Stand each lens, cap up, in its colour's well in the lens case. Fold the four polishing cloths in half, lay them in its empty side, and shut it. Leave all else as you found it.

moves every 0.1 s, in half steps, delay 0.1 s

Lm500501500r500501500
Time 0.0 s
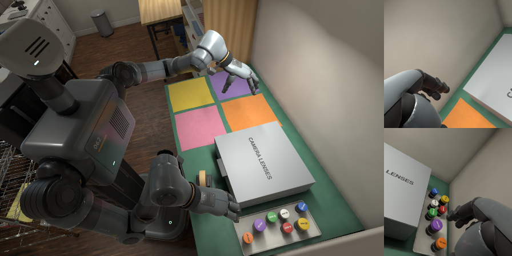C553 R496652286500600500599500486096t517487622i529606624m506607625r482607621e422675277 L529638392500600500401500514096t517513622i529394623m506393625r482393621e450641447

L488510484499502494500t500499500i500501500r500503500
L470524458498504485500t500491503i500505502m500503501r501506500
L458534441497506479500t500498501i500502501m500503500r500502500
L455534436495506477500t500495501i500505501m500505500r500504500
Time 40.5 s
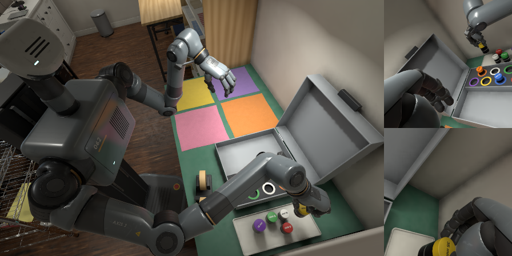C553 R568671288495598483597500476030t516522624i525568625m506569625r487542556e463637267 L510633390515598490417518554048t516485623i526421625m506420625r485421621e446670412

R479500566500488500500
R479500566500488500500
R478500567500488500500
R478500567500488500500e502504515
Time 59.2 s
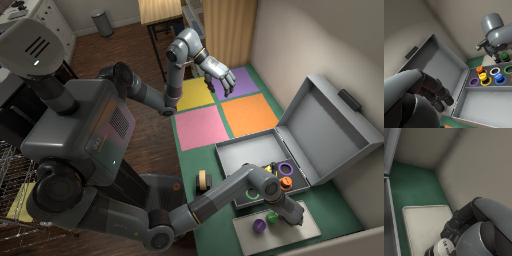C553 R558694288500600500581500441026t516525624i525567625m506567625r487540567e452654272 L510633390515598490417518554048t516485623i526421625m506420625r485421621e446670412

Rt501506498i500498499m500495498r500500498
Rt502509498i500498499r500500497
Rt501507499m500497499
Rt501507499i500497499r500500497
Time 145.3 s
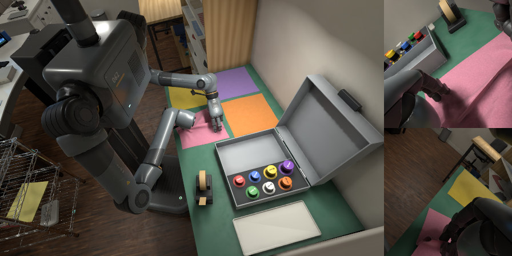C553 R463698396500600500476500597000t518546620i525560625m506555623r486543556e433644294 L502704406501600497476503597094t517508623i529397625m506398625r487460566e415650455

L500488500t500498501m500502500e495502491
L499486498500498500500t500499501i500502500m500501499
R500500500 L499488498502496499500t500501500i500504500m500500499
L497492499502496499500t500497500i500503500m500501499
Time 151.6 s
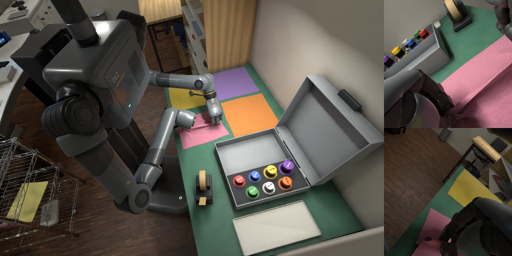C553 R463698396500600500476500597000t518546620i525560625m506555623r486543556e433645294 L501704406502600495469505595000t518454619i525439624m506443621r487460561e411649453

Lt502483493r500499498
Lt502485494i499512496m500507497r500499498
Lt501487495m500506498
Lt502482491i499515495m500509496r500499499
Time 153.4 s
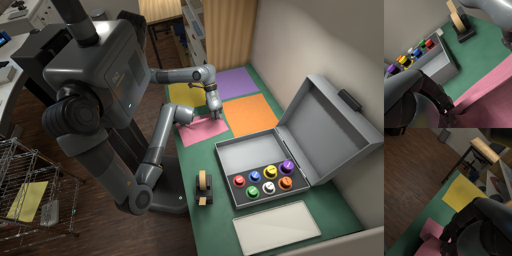C553 R463691396500600500476500597000t518546620i525560625m506555623r486543556e434643293 L501691406501600497472503596000t518454620i525439625m506446623r486457556e413649454

R500464500 L502464499501502502500m500512494
R500462500 L501464497501502502500
R500462500 L501462497503502501500
R499464503 L502462499
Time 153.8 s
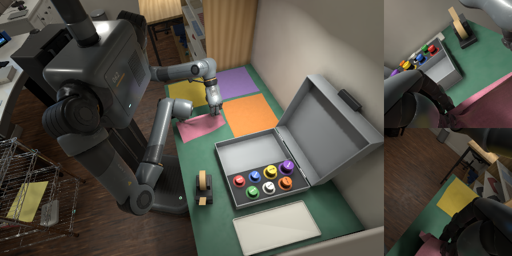C553 R463681396500600500477500597000t518546620i525560625m506555623r486543556e436643293 L501681405500600499474501597000t518454621i525440625m506446623r486457556e416650455

R498464501 L502464499501502502500i498519492e514504496
R500470500500502500500 L500472500
L500486500500502500500
hold
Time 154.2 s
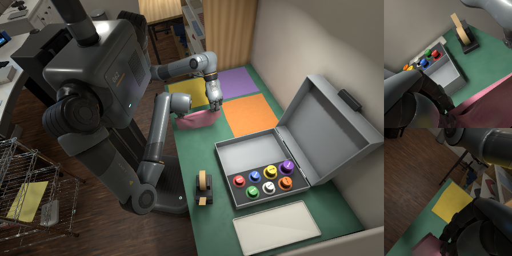C553 R463674396500600500478500597000t518546620i525560625m506555623r486543556e438642293 L502674405500600500475500597000t518454621i525440625m506446623r486457556e419650455

hold
hold
hold
hold
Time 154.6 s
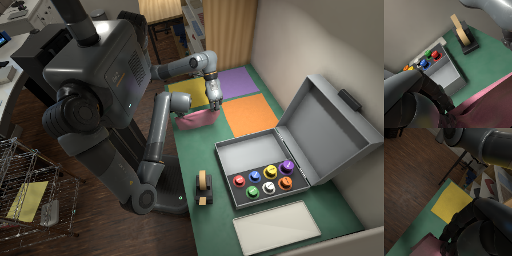C553 R463673396500600500478500598000t518546620i525560625m506555623r486543556e438642293 L502673405500600500476500597000t518454621i525440625m506446623r486457556e419650455

hold
hold
hold
hold
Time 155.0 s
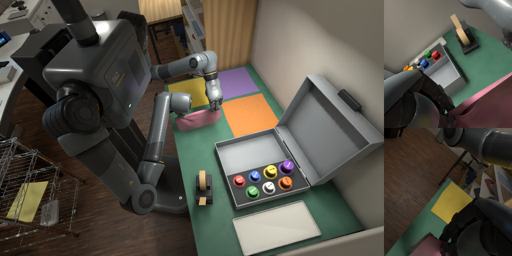C553 R463673396500600500478500598000t518546620i525560625m506555623r486543556e438642293 L502673405500600500476500597000t518454621i525440625m506446623r486457556e419650455

hold
hold
hold
hold
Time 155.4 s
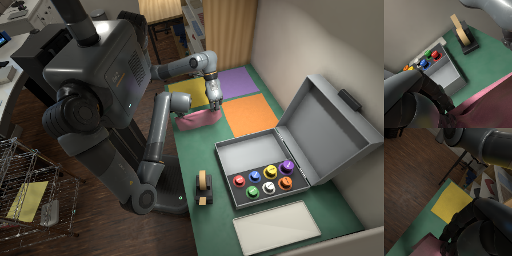C553 R463673396500600500478500598000t518546620i525560625m506555623r486543556e438642293 L502673405500600500476500597000t518454621i525440625m506446623r486457556e419650455

hold
hold
hold
hold
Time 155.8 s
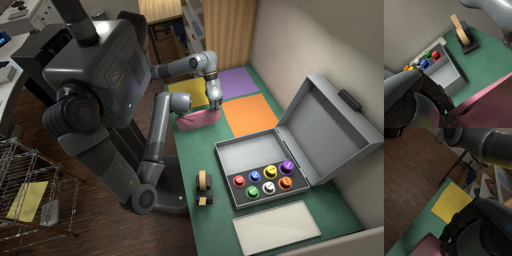C553 R463673396500600500478500598000t518546620i525560625m506555623r486543556e438642293 L502673405500600500476500597000t518454621i525440625m506446623r486457556e419650455

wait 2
R519496500 L520496498
R537492499 L537494496
R546492498e520496509 L547492497500502500500
R544494499 L547492497
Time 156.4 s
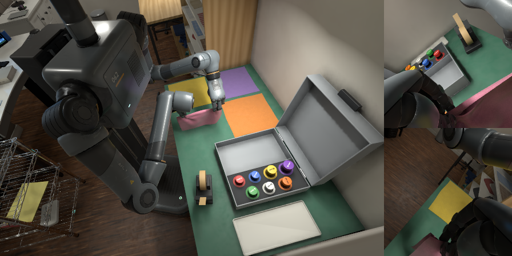C553 R467673396500600500478500597000t518546620i525560625m506555623r486543556e441641293 L506673405500600500476500597000t518454621i525440625m506446623r486457556e424651455

R544492499 L545492496
R545492496500502500500 L544494495
R548496494 L548496494
R550498493 L551496492e550500486
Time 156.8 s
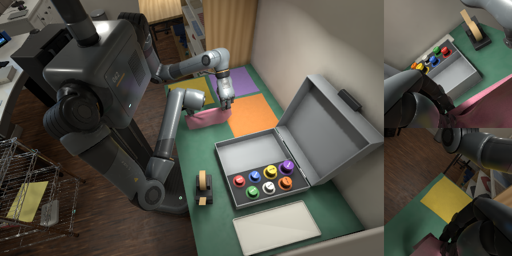C553 R475671396500600500478500598000t518546620i525560625m506555623r486543556e445640295 L515671404500600500477500597000t518454621i525440625m506446623r486457556e435652454

R551498492 L551498492e549500484
R553498491 L551500492
R552500490 L552500490
R552500490 L552498490
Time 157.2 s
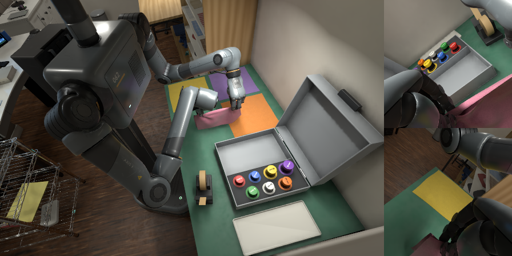C553 R487671394500600500478500598000t518546620i525560625m506555623r486543556e451637297 L526671402499600500477500597000t518454621i525440625m506446623r486457556e446652452

R553500491 L552498490
R552500490 L553500491
R551500488 L549500489
R547502485 L547500485
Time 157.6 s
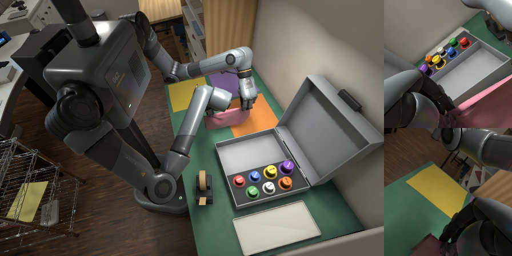C553 R500671392500600500478500598000t518546620i525560625m506555623r486543556e456634299 L539671400499600500477500597000t518454621i525440625m506446623r486457556e457649449

R543502479 L544504480
R537504473 L538506475
R533508469 L533506469
R529510466 L526508466
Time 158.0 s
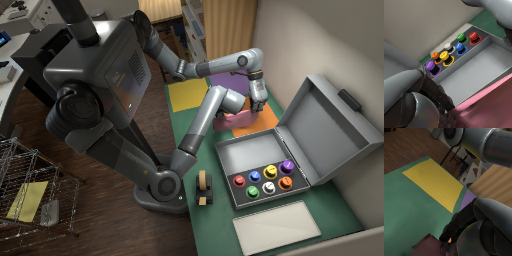C553 R509672388500600500478500598000t518546620i525560625m506555623r486543556e459632299 L549672396499600500477500597000t518454621i525440625m506446623r486457556e466646446

R522512463 L520510464
R517512462 L517512462
R511512461 L511512461
R508514460 L508514460e509498472
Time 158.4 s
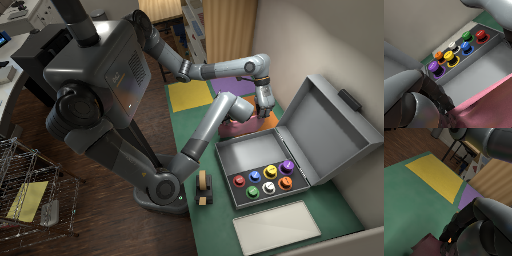C553 R515674380500600500478500598000t518546620i525560625m506555623r486543556e459631296 L554674388499600500477500597000t518454621i525440625m506446623r486457556e471644442

R507516461 L508514460e510496473
R508516460 L508514460e514492489
R508516460 L507518461e516490500
R508518463 L508518463e515490493
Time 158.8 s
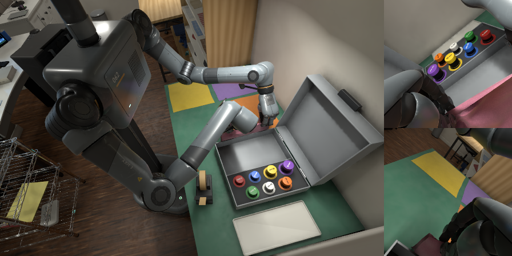C553 R516677372500600500478500598000t518546620i525560625m506555623r486543556e457630292 L556677380500600500477500597000t518454621i525440625m506446623r486457556e474643437

R506520464 L507518465e512492486
R506520464 L506518464e514490489
R508518463 L507520461e519488493
R510518462 L510518462e519488489
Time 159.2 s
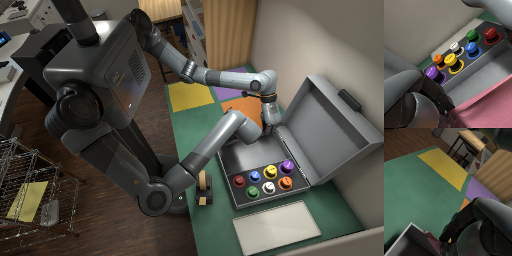C553 R518682362500600500478500598000t518546620i525560625m506555623r486543556e454630290 L557682370500600500477499597000t518454621i525440625m506446623r486457556e477641435

R510522462 L508520463
R508522460 L508520460e516486481
R507522458 L508522460e524482486
R507520461 L508520463e523480488
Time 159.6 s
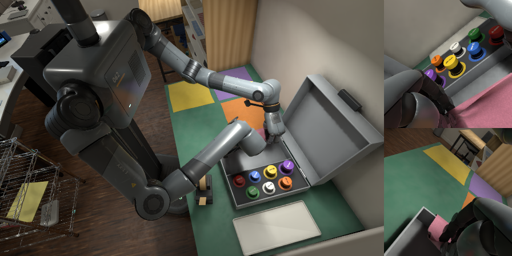C553 R520686355500600500478500598000t518546620i525560625m506555623r486543556e453630287 L559686363499600500477500597000t518454621i525440625m506446623r486457556e481638431

R504512476 L505512478
Lt503476487
L498500501
hold
